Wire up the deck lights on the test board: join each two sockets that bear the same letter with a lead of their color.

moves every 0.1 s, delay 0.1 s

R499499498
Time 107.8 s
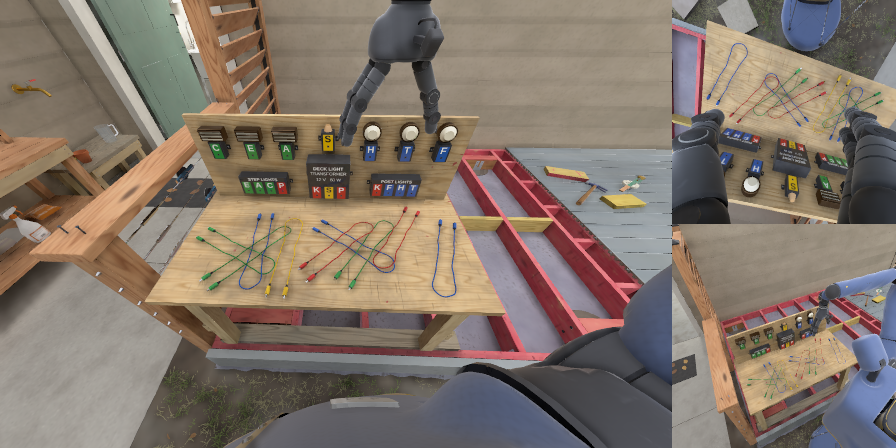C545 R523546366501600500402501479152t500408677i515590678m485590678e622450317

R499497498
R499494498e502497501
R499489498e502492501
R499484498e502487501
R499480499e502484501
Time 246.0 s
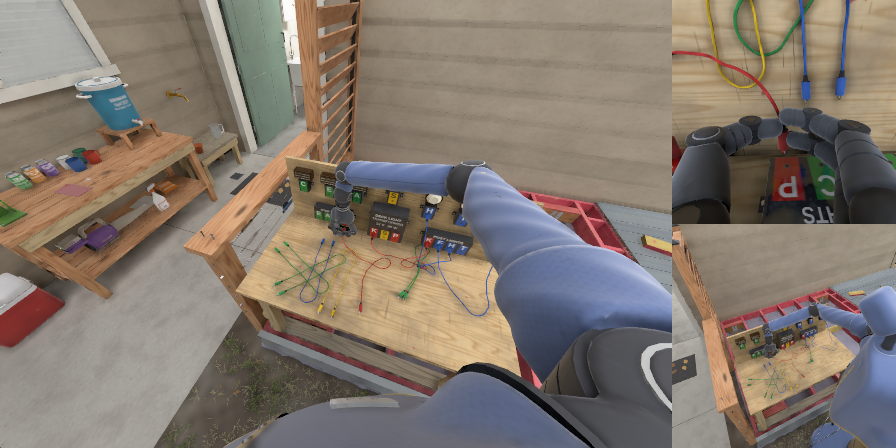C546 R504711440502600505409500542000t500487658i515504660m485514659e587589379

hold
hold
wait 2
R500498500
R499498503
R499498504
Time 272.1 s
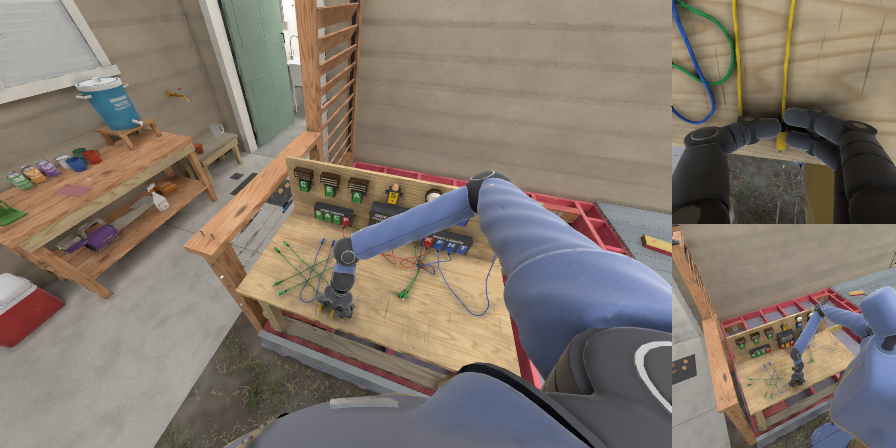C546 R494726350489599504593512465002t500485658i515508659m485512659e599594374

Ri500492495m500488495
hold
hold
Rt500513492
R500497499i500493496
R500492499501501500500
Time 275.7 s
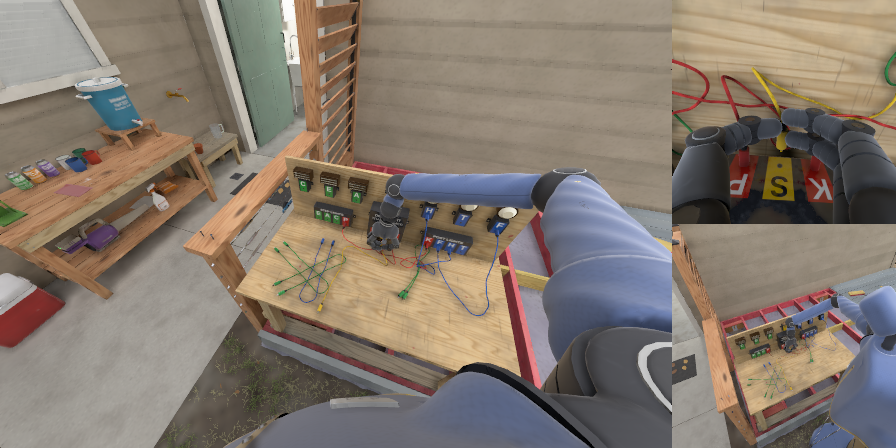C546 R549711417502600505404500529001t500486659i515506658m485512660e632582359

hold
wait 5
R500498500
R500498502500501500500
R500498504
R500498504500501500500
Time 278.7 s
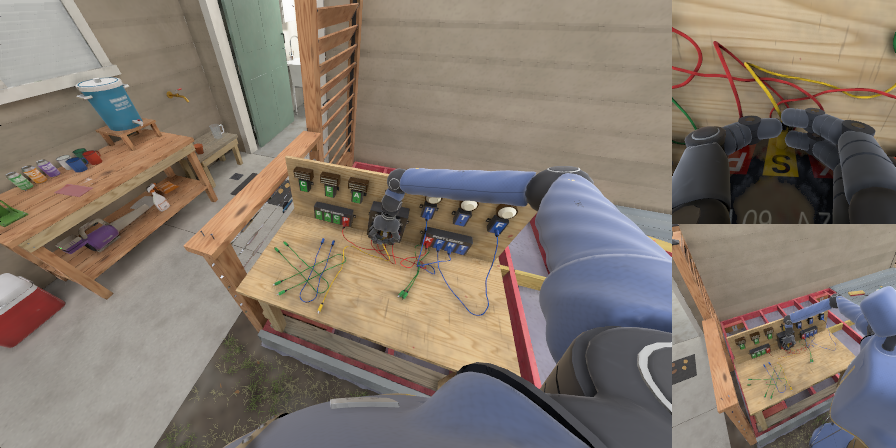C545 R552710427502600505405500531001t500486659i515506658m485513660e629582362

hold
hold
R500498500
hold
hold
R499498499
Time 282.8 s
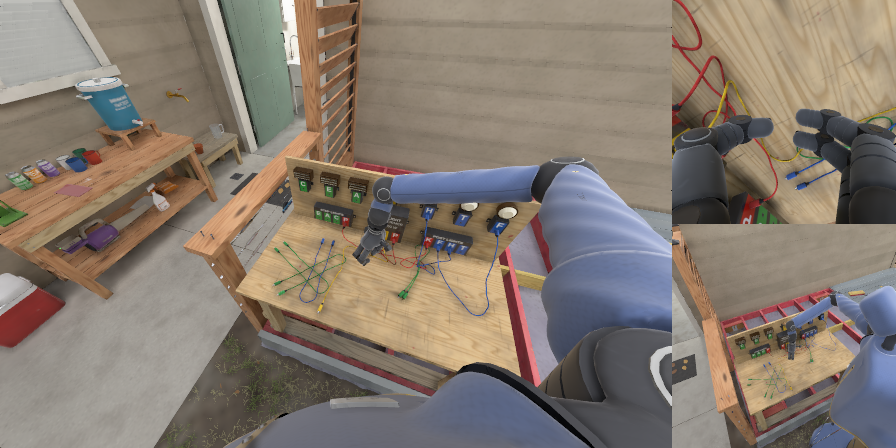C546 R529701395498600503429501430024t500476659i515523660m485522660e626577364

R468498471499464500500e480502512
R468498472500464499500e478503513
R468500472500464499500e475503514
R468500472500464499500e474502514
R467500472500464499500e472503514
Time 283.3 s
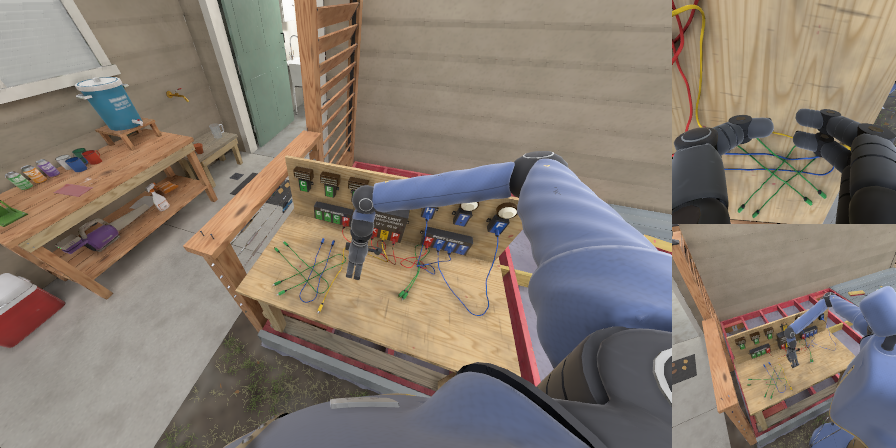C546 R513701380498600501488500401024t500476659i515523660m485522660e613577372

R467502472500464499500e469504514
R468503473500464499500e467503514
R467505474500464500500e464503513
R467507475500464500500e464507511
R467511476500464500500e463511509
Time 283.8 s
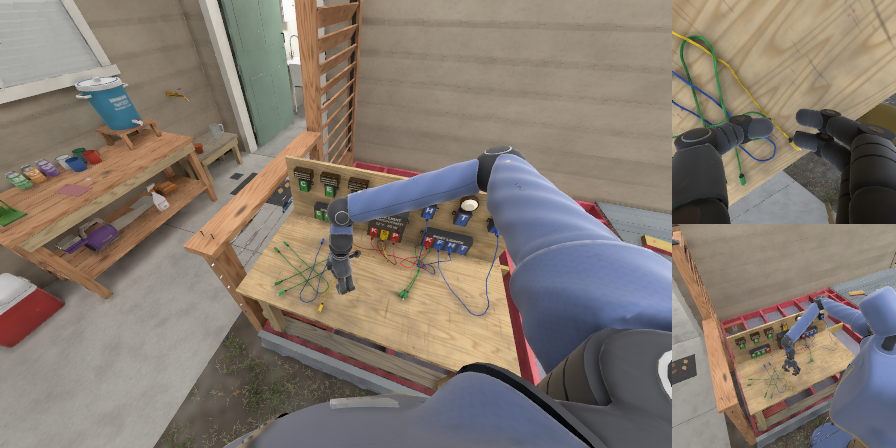C546 R495703366499600500553500415024t500476659i515523660m485522660e594579380

R470516476500465499500e463510509
R476519481501472500500
R483520487501480500500
R492518493500488500500
R497512497500495500500
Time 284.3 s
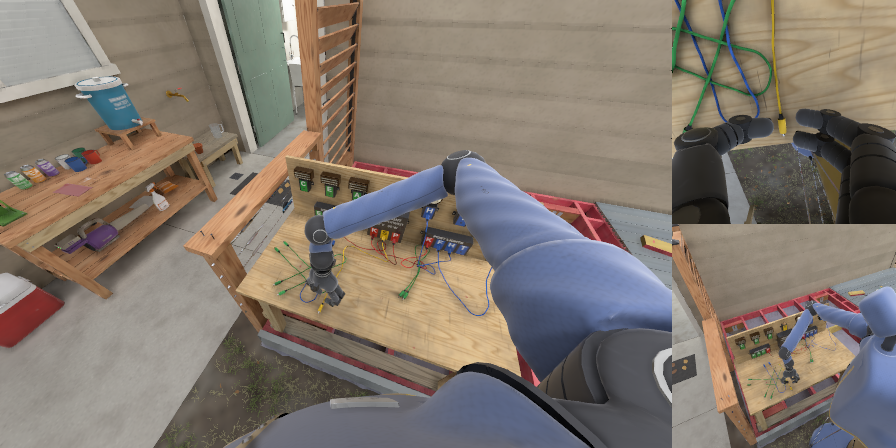C546 R483713357501600500588499453024t500476659i515523660m485522660e579585383

R499505498
R499501498500500501500
hold
hold
R498501498500499500500
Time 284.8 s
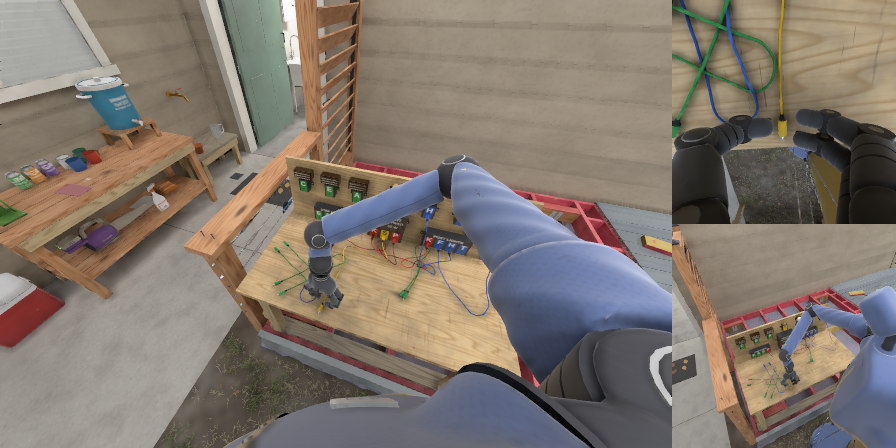C546 R483716357500600500589500455024t500476659i515523660m485522660e579587382

R497505497500498500500
R497510497501496500500
R497514497501494500500
R498516498500494500500
R498516498500496500500
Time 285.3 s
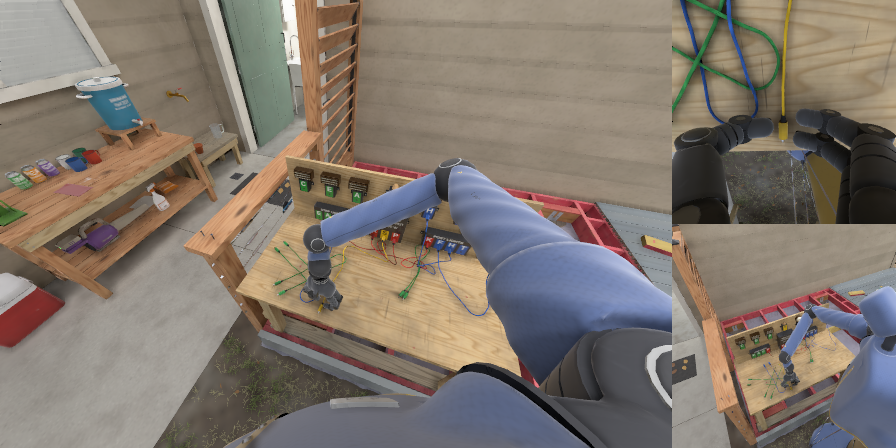C546 R482722356500600500593500462024t500476659i515523660m485522660e577590382

R499513499
R499508499
hold
hold
hold
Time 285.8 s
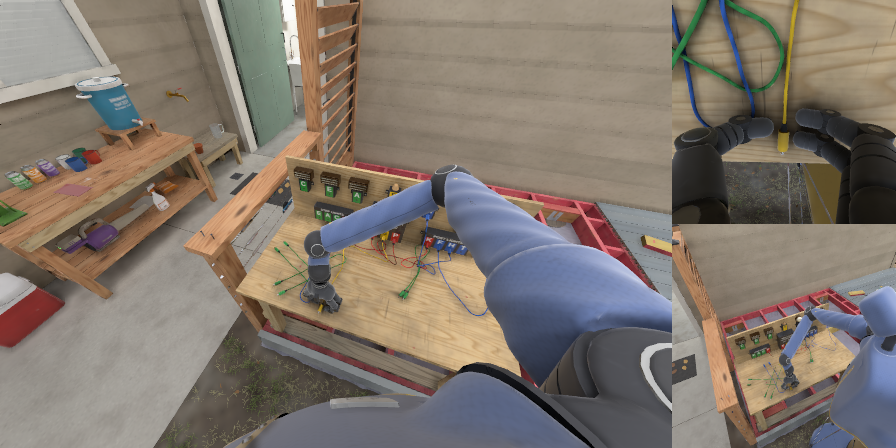C546 R482726356500600500593500464024t500476659i515523660m485522660e576593381

R500500498
R499502498
R499503498
R499499499
Ri500500501
hold
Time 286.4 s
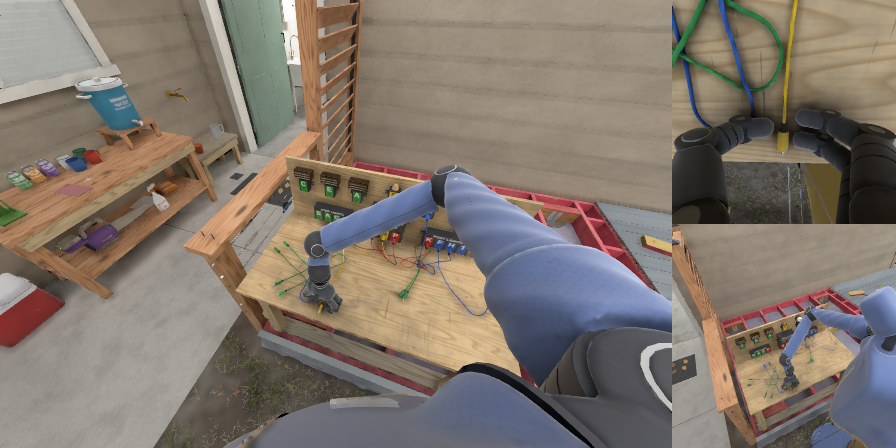C546 R482726356500600500593500463024t500476659i515523660m485522660e576593381

hold
R500499499
hold
Rt500505500i500495500m500495500
R499499499
Ri500495500m500495500
Rt500503500i500495500m500495500
Rt500503500i500495500m500495500
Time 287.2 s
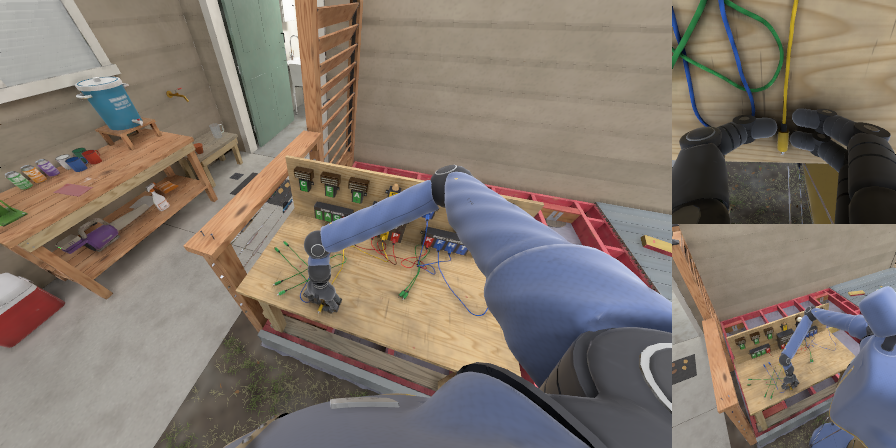C546 R482726356500600500593500463015t500481659i515518660m485518660e576593381

Rt500503500i500495500m500495500
Rt500504500i500495500m500495500
Rt500499500i500495500m500501500
Ri500495500m500501500
Ri500495500
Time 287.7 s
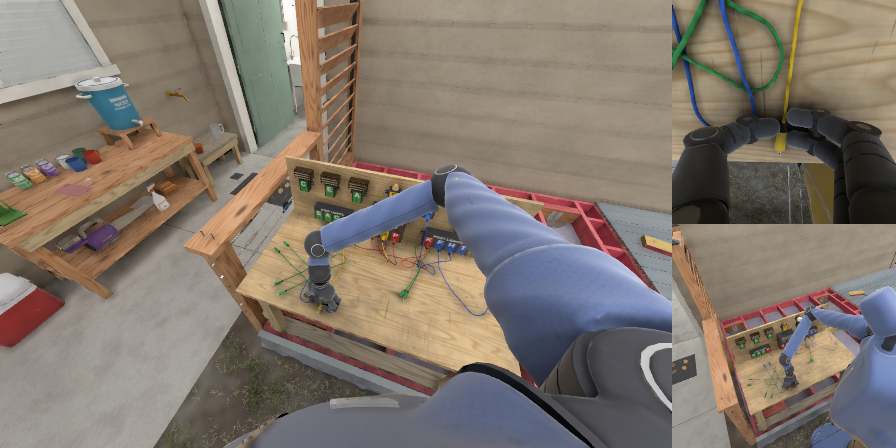C546 R482726356500600500593500463007t500483659i515511660m485514660e576593381

Ri500495500
Ri500495500
Ri500495500
Rt500505498i500498499m500496499
Rt500509496i500496497m500493497
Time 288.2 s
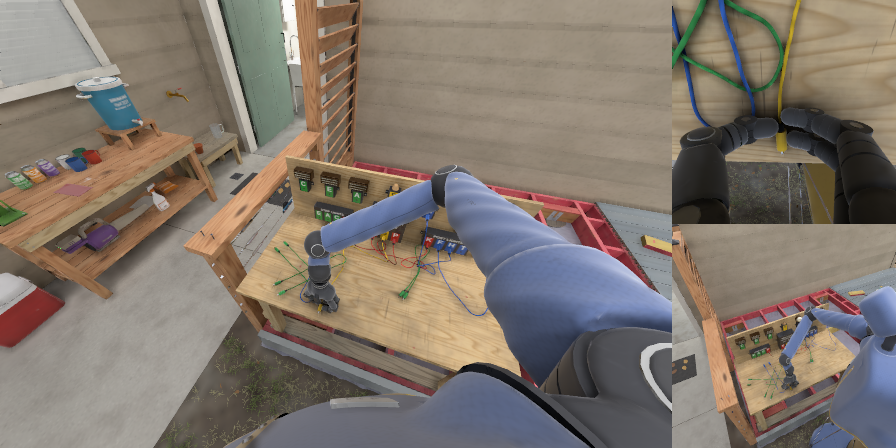C546 R482726356500600500593500463005t500482659i515504660m485514660e576593381

Rt500512495i500495496m500491496
Ri500494496
Rt500507497i500496498m500493497
Rt500505498m500494498
hold
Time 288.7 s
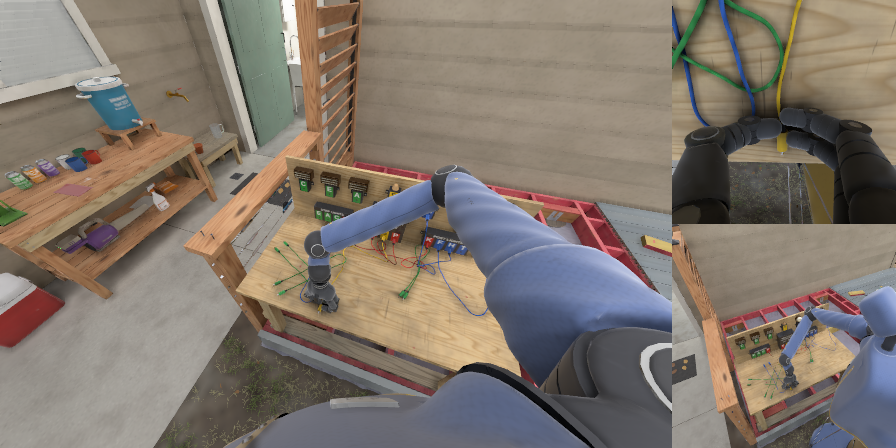C546 R482726356500600500593500463001t500486658i515504660m485513660e576593381

Rt500506497
R499497499
R500492499500501500500
R500485499500504500500
R501476500500509500500
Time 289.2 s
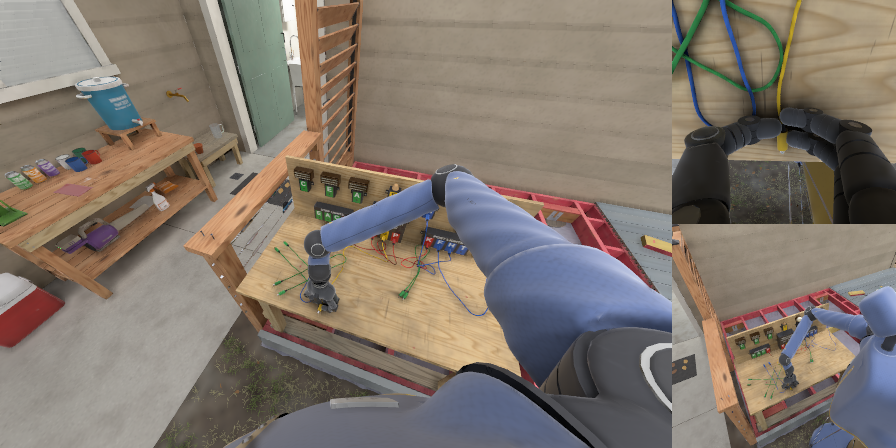C546 R482724356500600500593500462001t500486658i515504660m485514661e577592381

R504467503500515499500
R509461507500525499500m500492497
R513459511500532500500t500508496i500494497m500491496
R519461515499535500500t500509495i500493496m500490495e529470500
R524464518499535500500t500511494i500492495m500489494e528459501
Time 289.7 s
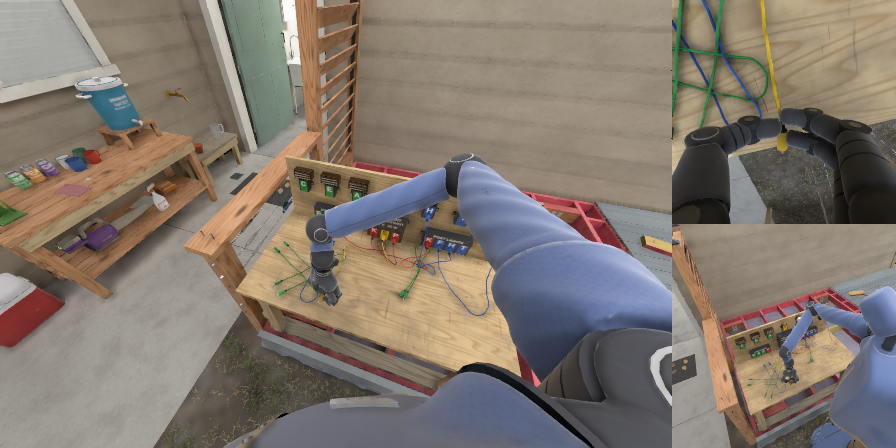C546 R487706360499600500569501428001t500486658i515504660m485513661e587581382

R526468520499535500500t500512493i500491495m500488494e533464497
R528470520499535500500t500513492i500490494m500487493
R530471520499535500500
R530472521500535500500e538478488
R530473521500535500500e534469489
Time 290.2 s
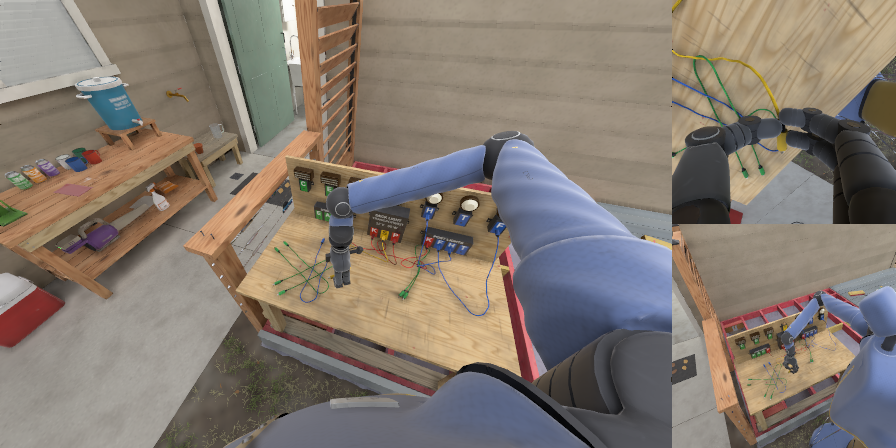C546 R502690371498600500510500401000t500486658i515503660m485513661e606566377

R530473521500535500500e533472487
R531474522500535500500e534481484
R530474522500535500500e534485483
R530475523500535500500e531487483
R530476524500535500500e528483484
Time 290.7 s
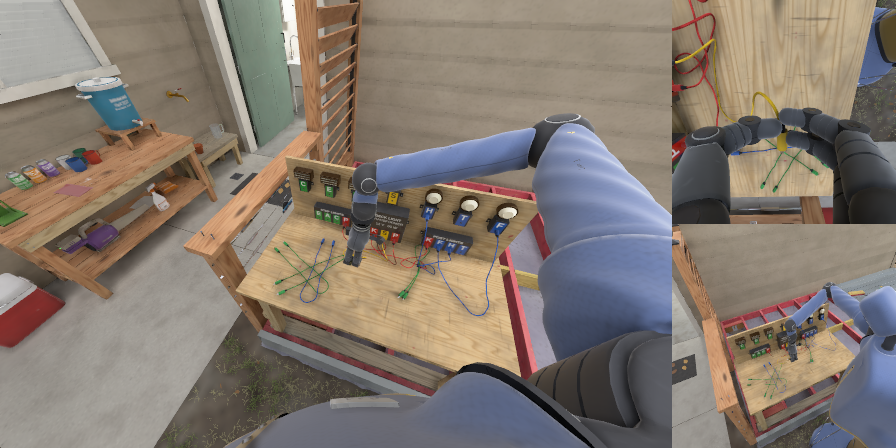C546 R518676384497600502447500415000t500486658i515503660m485513661e623554369

R530477526500535500500
R529478527500535500500
R528479529501535500500e518481487
R527482530501535500500e511475491
R526483532500535499500e507477494
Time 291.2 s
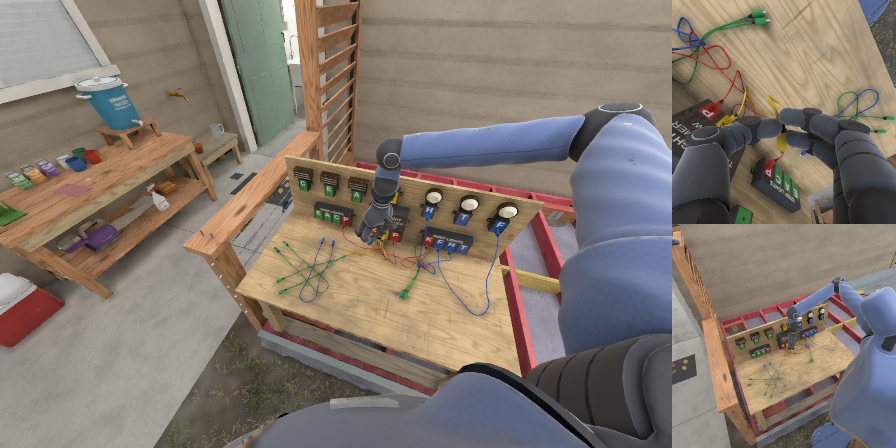C546 R536664401498600504404500471000t500486658i515503660m485513661e633544362

R526486535500535499500e506486495
R524489537501535500500e504495496
R521490537501532500500
R517494532501524499500
R512497526501516499500
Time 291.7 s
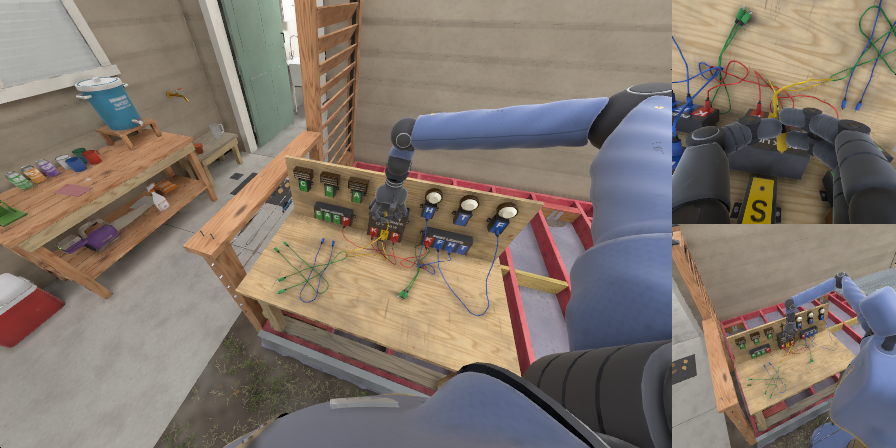C546 R548659418501600504404500526000t500486658i515503660m485513661e634540361

R507498518501509499500
R503498510501504500500
R500498503
hold
hold
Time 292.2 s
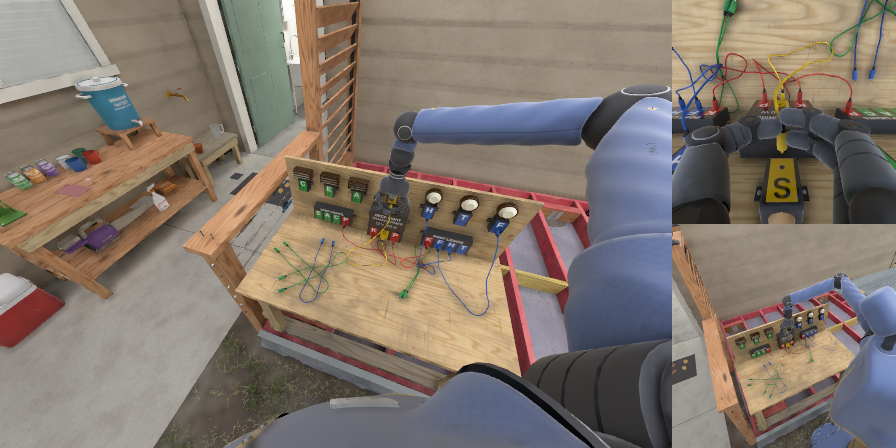C546 R551659426502600505407500538000t500486658i515503660m485513661e633541361

hold
hold
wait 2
R499499499
R499499501
R500499502
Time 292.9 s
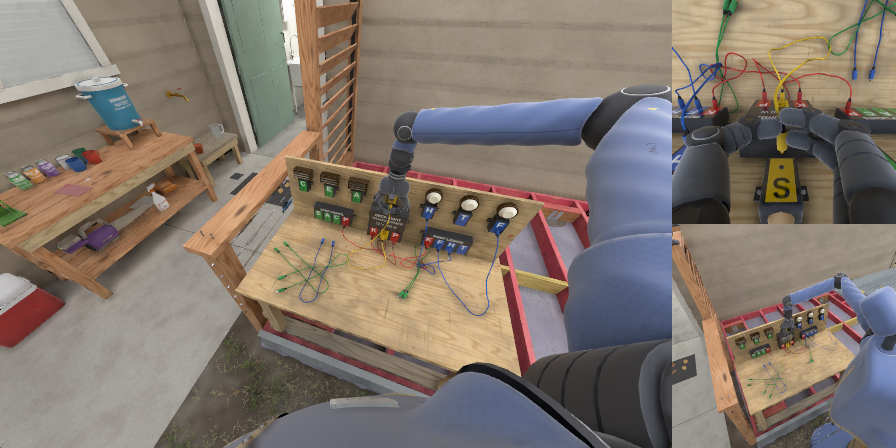C546 R551660426502600505407500538000t500486658i515503660m485513661e633541362

R500498503e495495503
R501498503e494490503
R501498503e494491503
R501499502e496495502
R501498503500500500500e497499502
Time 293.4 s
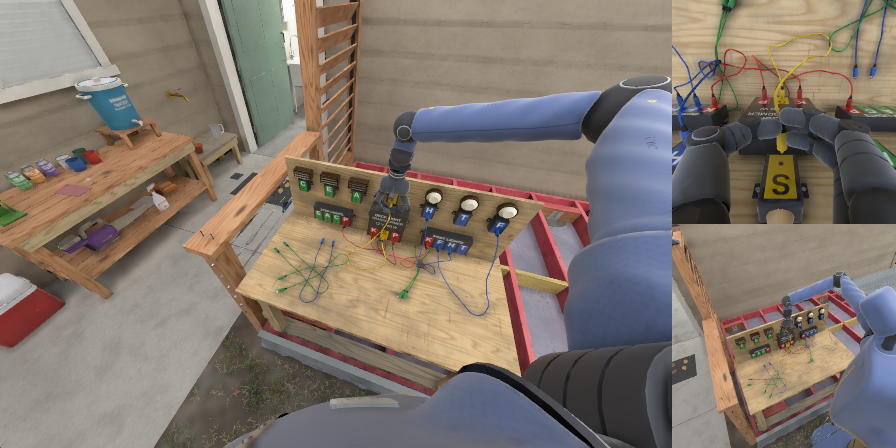C546 R552660428502600505407500538000t500486658i515503660m485513661e631537362

R502499503
R501498503
R500498503
R500498503
R501498503
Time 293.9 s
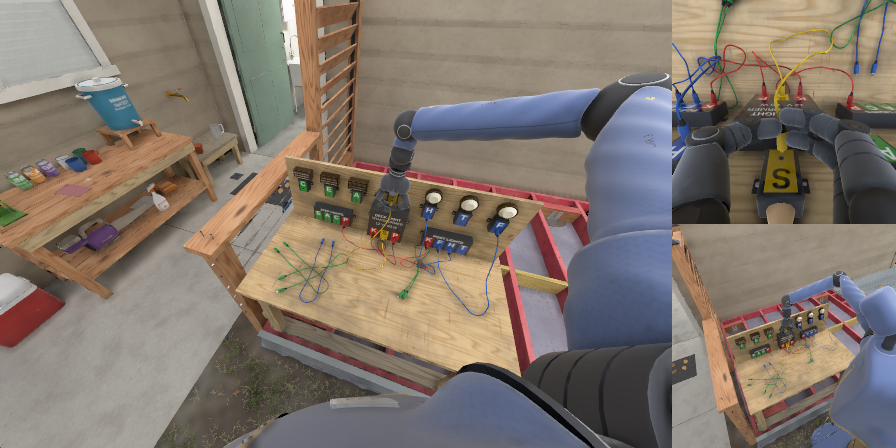C546 R553660431502600505407500538000t500486658i515503660m485513661e630537363

R501498503
R501498503
R501498503
R501498503
R501498504
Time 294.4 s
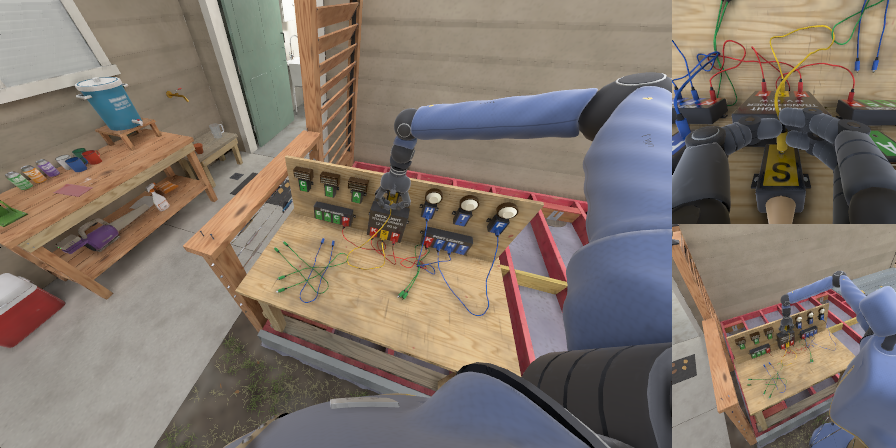C546 R554660433502600505407500538000t500486658i515503660m485513661e630537363

R501499505
R501499506
R501498507
R502498507
R501498506
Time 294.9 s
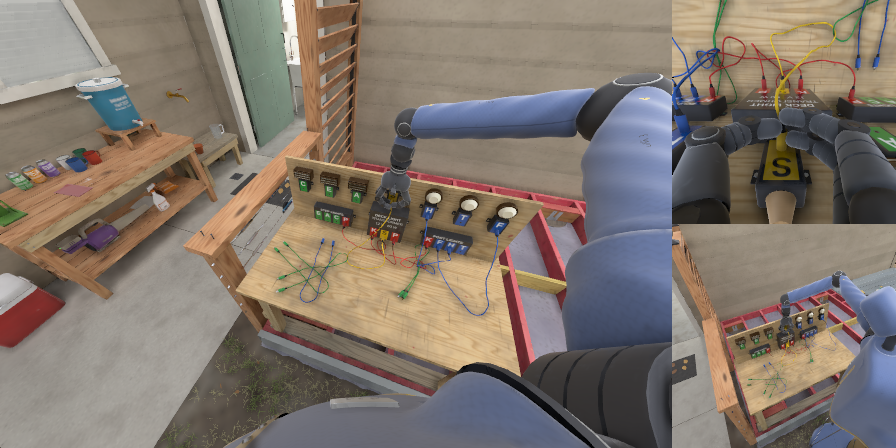C546 R554660435502600505407500538000t500486658i515503660m485513661e630537364

R499499499
hold
hold
hold
R499498500
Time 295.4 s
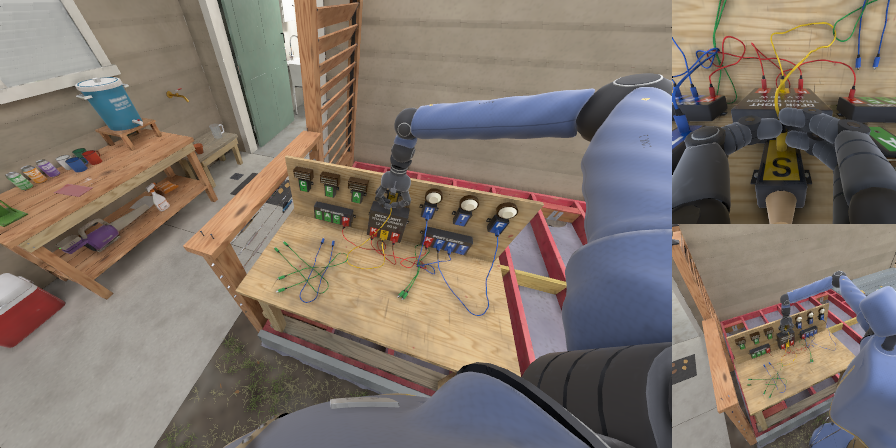C546 R554660435502600505407500538000t500486658i515503660m485513660e630537364

hold
R499498499
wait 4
R499498498
hold
hold
hold
R499498499t500512493i500491494m500488494
Rt500506496i500500497m500495496
Rt500496499i500512500m500504499
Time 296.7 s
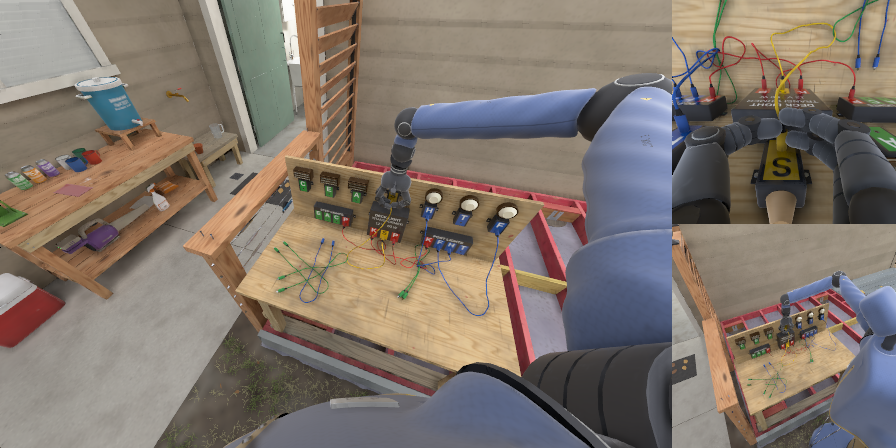C546 R554660434502600505407500538000t500486658i515503660m485513660e630537363

Rt500490500i500518500m500510499
Rt500489501i500518501m500510500
Rt500491501i500512500
R499498498t500497500i500505500m500503500
hold
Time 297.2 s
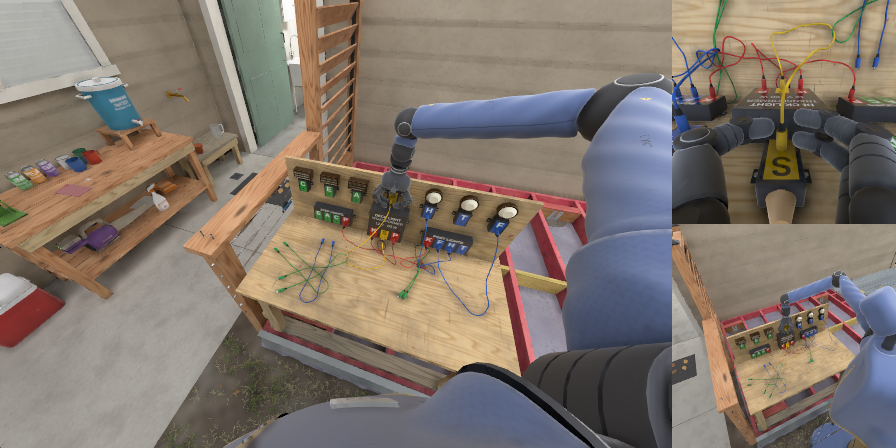C546 R554660434502600505407500538026t500475658i515523660m485523660e630537363

Rt500501500i500499500
hold
R499497498
R498495495
R495492490
R489490480499499500500
R482490470499498500500
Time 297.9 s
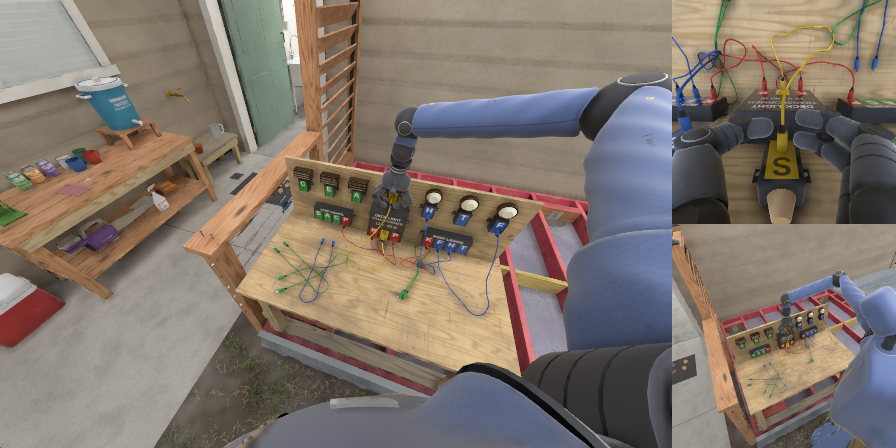C546 R553658432502600505407500538024t500476658i515522660m485523660e631536362

R472494460499496500500
R464500455499495500500e493500505
R457508458499495500500e485502511
R451515464499495501500e475507517
R448523474499495501500
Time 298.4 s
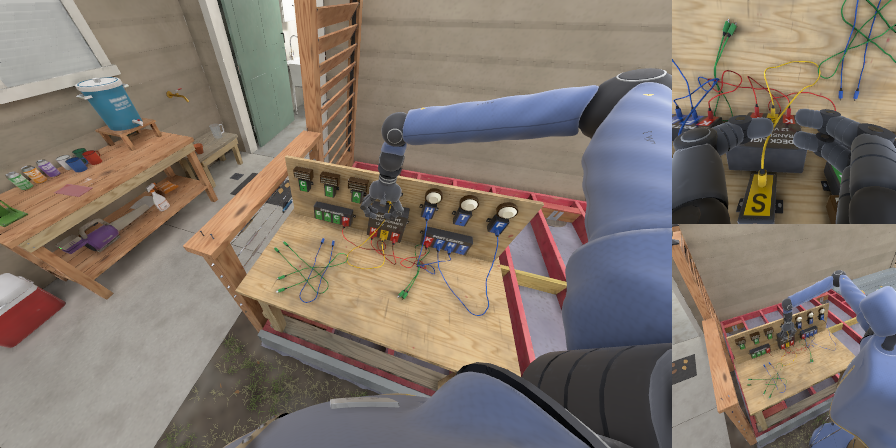C546 R535658412501600504405500530024t500476658i515522660m485523660e624536367

R446529485499494501500
R448534496498494501500
R451537505499495501500e455523523
R455540512500495502500e458526519
R460542518500495502500e459528517
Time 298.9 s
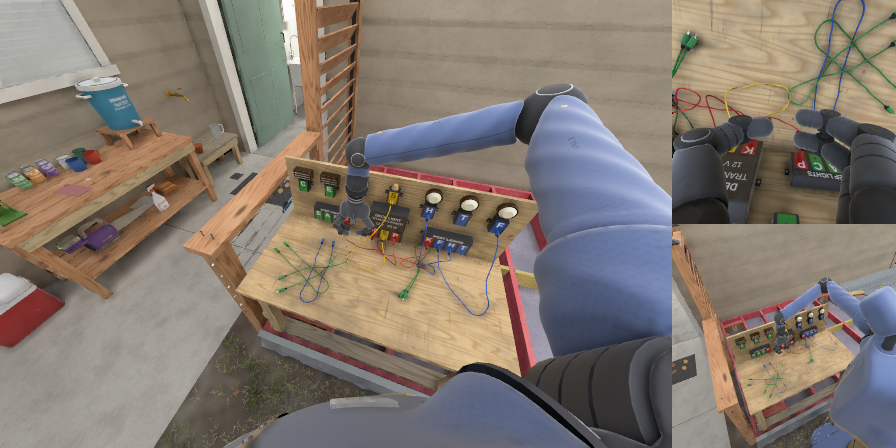C546 R508677408500600502402500521024t500476658i515522660m485523660e601548380

R467546522500495501500e460531513
R472546528500494502500e462531511
R480549530500494502500e468533507
R488547530501495501500e473532504
R495540527501497501500e478527502
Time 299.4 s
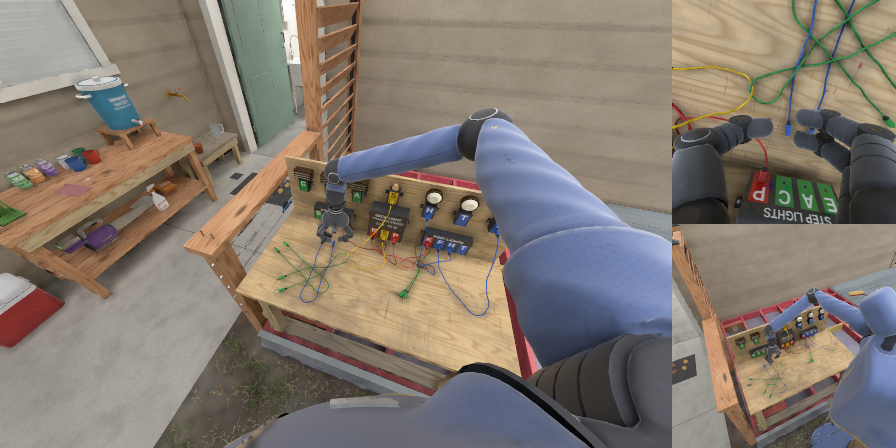C546 R493703422498600499401498510024t500476658i515522660m485523660e580563386

R500532522501498501500
R503521516
R503513509502499501500
R502504505
R501500501501500500500
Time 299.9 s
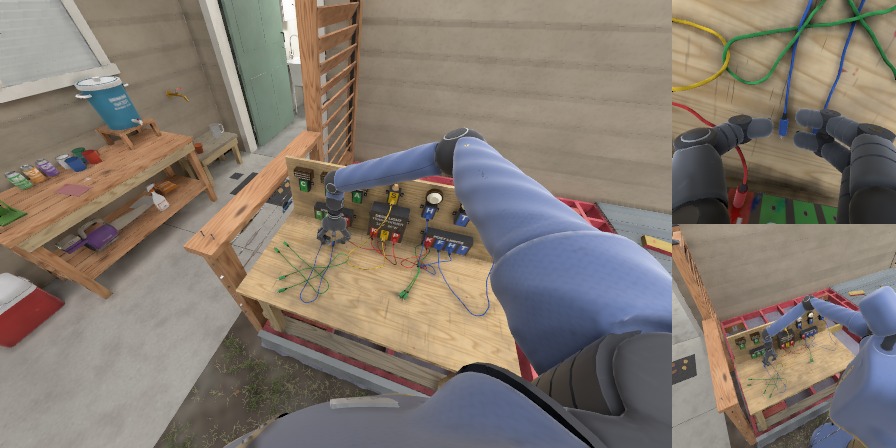C546 R493717431497600499400497507024t500476658i515522660m485523660e576571385

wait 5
R500498499
hold
hold
hold
R499501499t500501500m500499500
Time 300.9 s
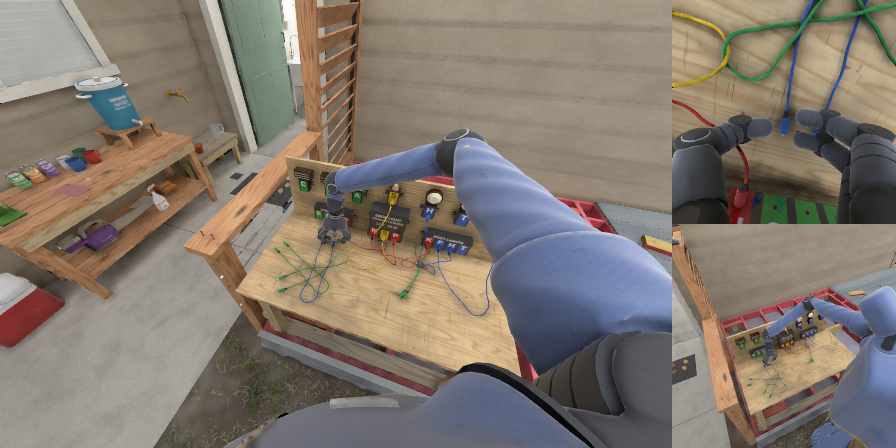C546 R494717431497600500400497507024t500476658i515522660m485523660e576571386

R498504498500501501500t500505498i500496499m500496499
R497509498500502501500t500502500i500499500m500499500
R498513498501503502500t500506497i500495498m500495498
R498515499t500500501i500499500m500499500
R499514499500501501500t500504499i500496499m500496499
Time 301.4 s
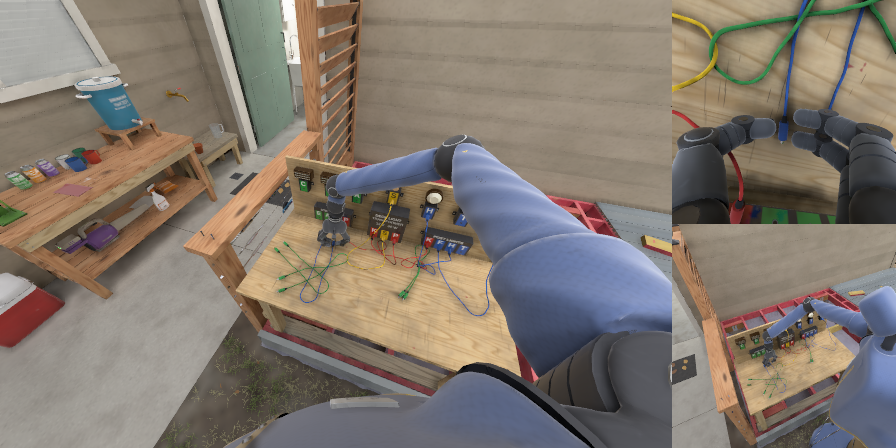C546 R493723431495600500401495510016t500481657i515519659m485519659e576576385

R498511498500501501500t500497502i500502502m500502502
R499507499e496505500
Rm500502501e495502501
Ri500501500
hold
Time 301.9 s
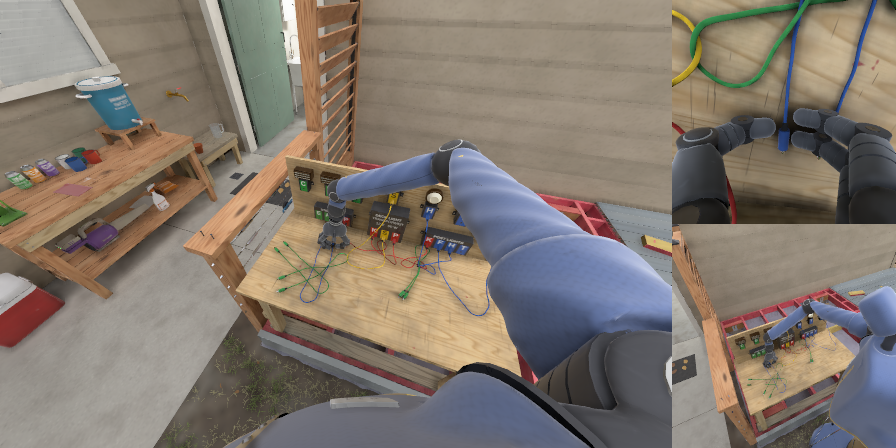C546 R493726431494600500401494511020t500478658i515520660m485520660e575577385

hold
hold
R499501498
R499503498
R499498499
R499498499t500500501
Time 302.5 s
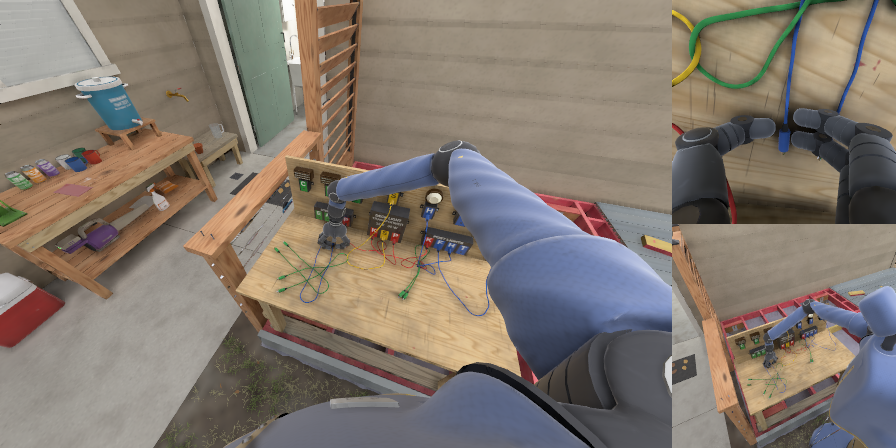C546 R493727431494600500401494511020t500478658i515520660m485520660e575578385

hold
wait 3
Ri500499500m500499500
Rt500505500i500495500m500495500
hold
Ri500495500m500495500
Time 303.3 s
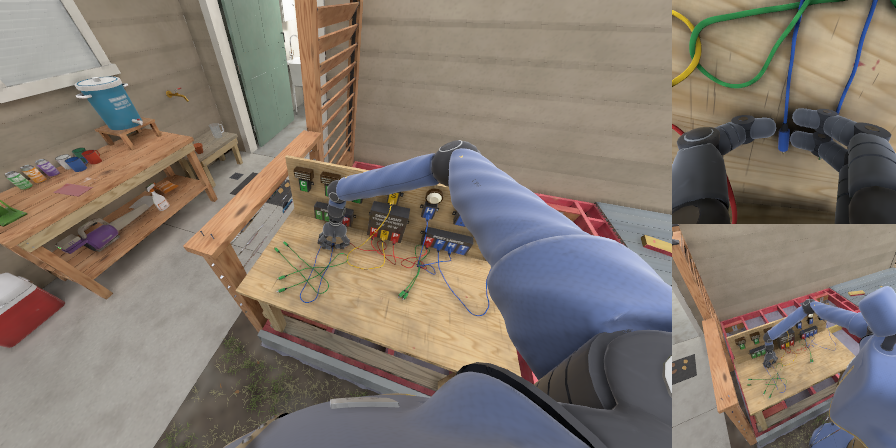C546 R493727431494600500401494511013t500481658i515517660m485517660e575578385

Rt500503500i500495500m500495500
Rt500503500i500495500m500495500
Rt500503500i500495500m500495500
Rt500498500i500495500m500501500
Ri500495500
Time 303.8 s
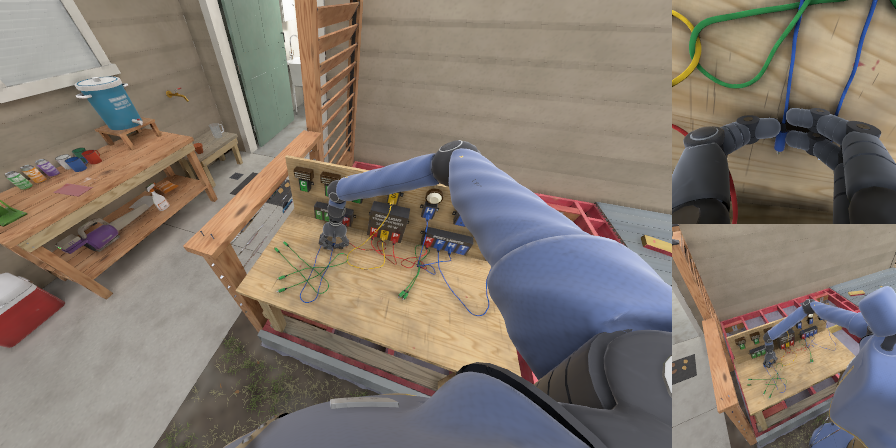C546 R492727431494600500401494511005t500484659i515511660m485513661e575578385

Ri500495500
Ri500495500
Ri500495500
Rt500504499i500498499m500497499
Rt500509496i500496496m500493496
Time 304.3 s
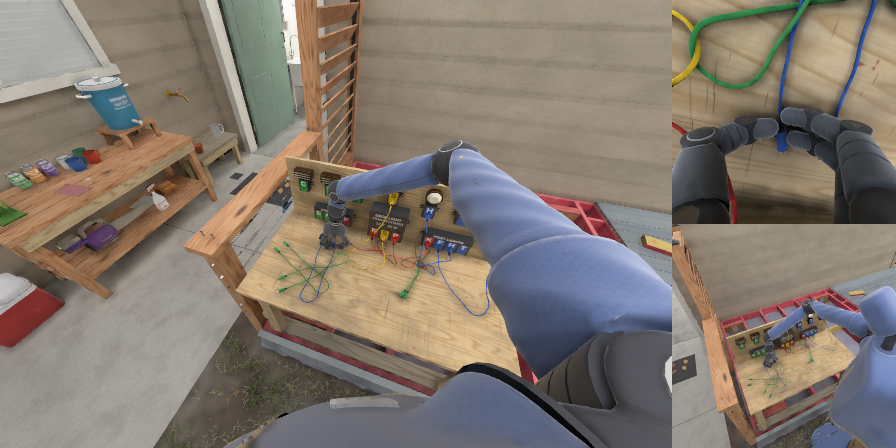C546 R493727431494600500401494511005t500482658i515504660m485514660e575578385

Rm500493497
Rt500506498i500497498
Rt500506498
hold
Rt500506497i500496498
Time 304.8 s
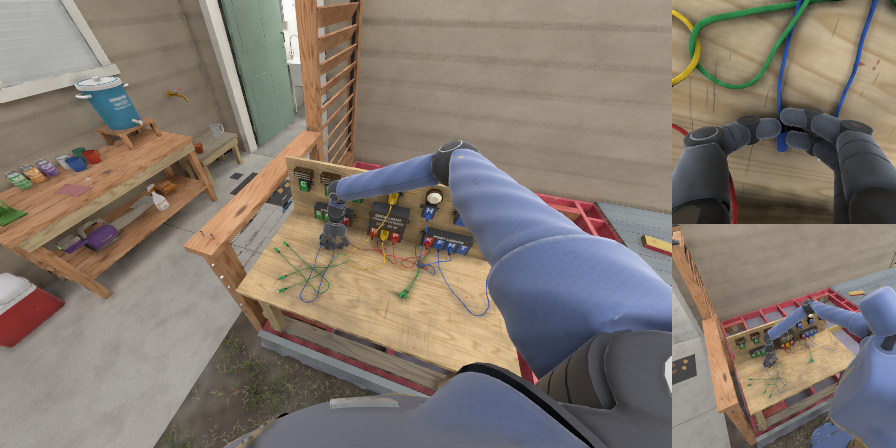C546 R493727431494600500401494511001t500485658i515505660m485513660e575578384

Ri500495497m500493497
R500495498t500507496
R500489497
R500479495i500495497
R502469492t500508496i500494497m500492497
R508460484500501499500e520477499
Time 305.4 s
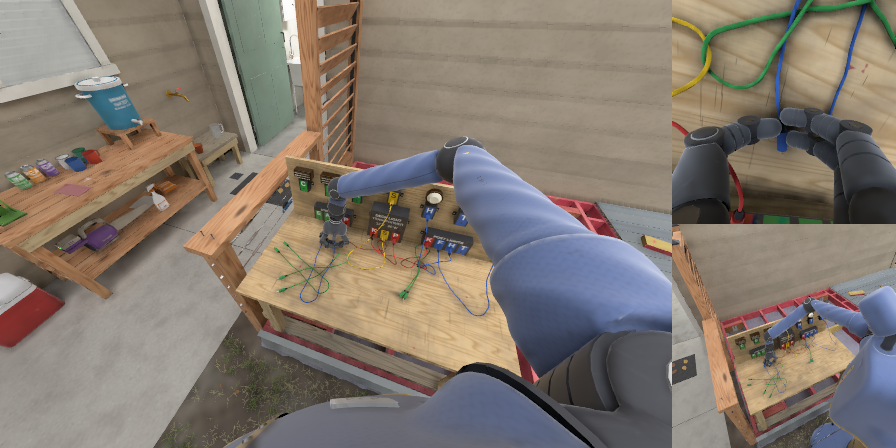C546 R494717428494600501401494512001t500485658i515504660m485513660e579573384

R515454476500502499500t500509495m500491496e529472497
R525456469500503499500t500510494i500492495m500490495e538474493
R535463463500503499500t500512494i500491495m500489495e546480488
R544473461499503499500t500513493i500490494m500488494e552483483
R550481462499503499500t500513492e552489480
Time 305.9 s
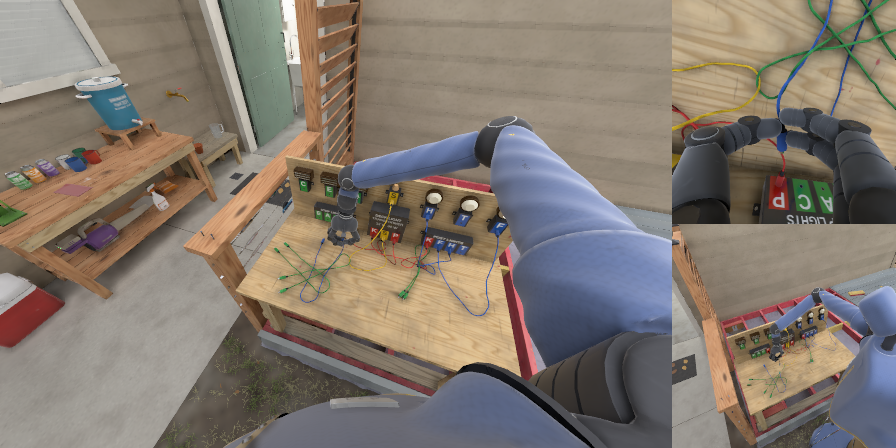C546 R508699413495600503401495516000t500486659i515504660m485513660e602560379

R553486464499503499500t500513492m500487494e554491476
R555491465499503499500e554492473
R556493467500503499500
R556494468500503498500i500490494
R557495470499503498500
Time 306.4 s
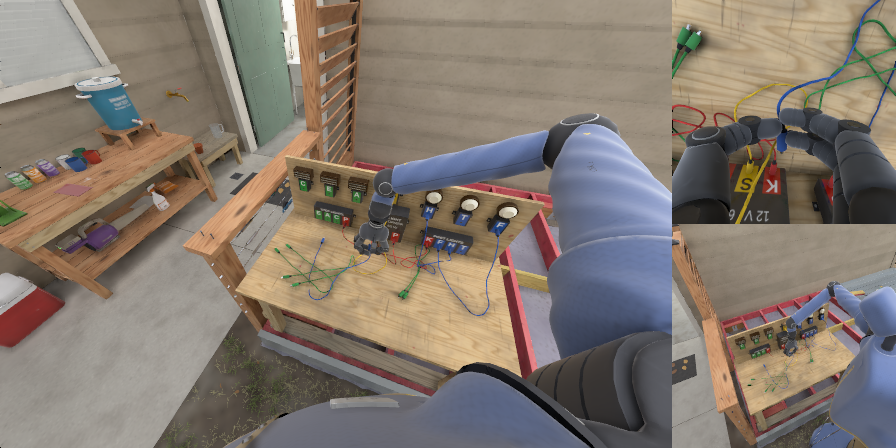C546 R540693394497600504403496522000t500486659i515503660m485512660e631555364

R558497472499503499500e550496461
R558498474500503499500e549495458
R559498475500503499500e548497454
R559499477500503499500
R560501478500503499500
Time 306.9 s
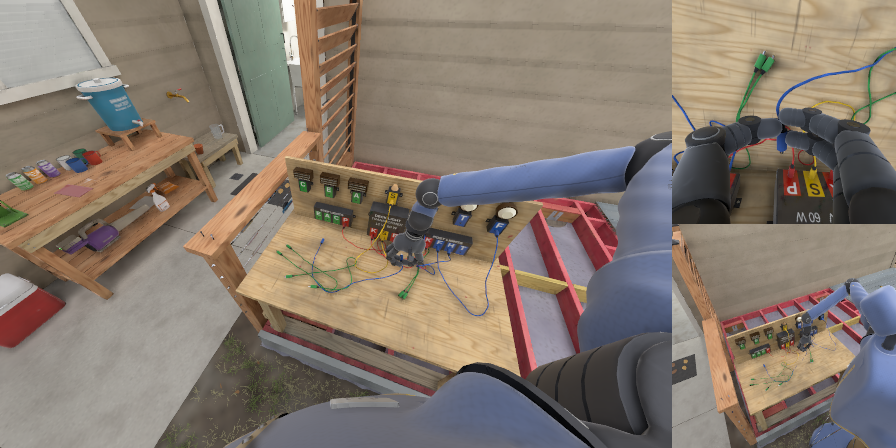C546 R572693382498600504404497528000t500486659i515503660m485512660e657554340

R560501481500503499500
R561502483500503498500
R562504488500503498500e531500451
R562506493501503499500e525500453
R562508501501503499500
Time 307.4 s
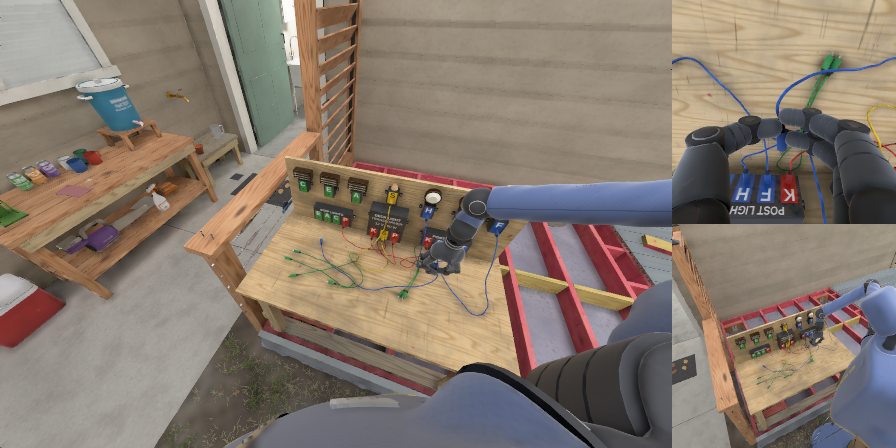C545 R606696376500600504406498533000t500486659i515503660m485512660e675555313

R560510509500503498500
R554514520500503498500
R547518530
R536520533501502499500
R524519531
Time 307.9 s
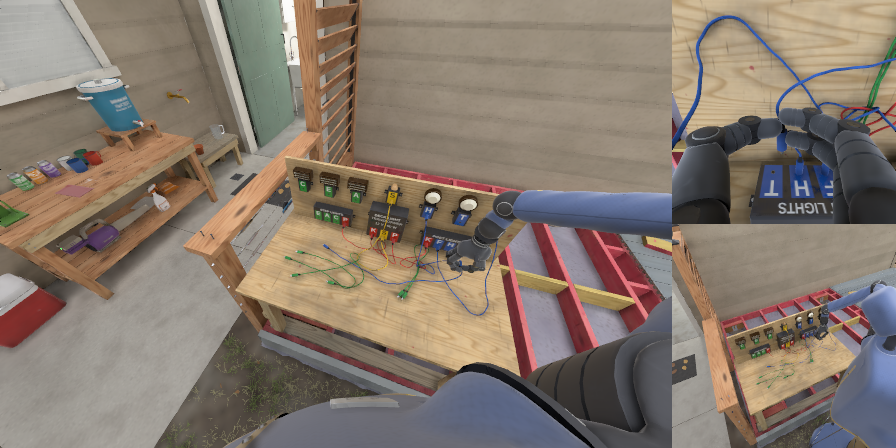C545 R629705387501600504407499537000t500486659i515503660m485512660e677557308

R513516522501501499500
R505511512
R500506505
R500501501
R499499499501500499500
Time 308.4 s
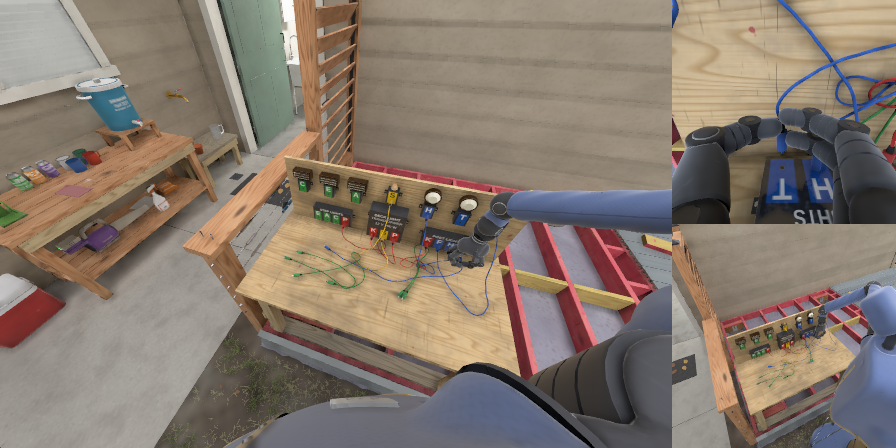C546 R634711394502600504407500538000t500486659i515503660m485512660e674558314

R499498498
hold
hold
R499498500
R500498502
R501498503
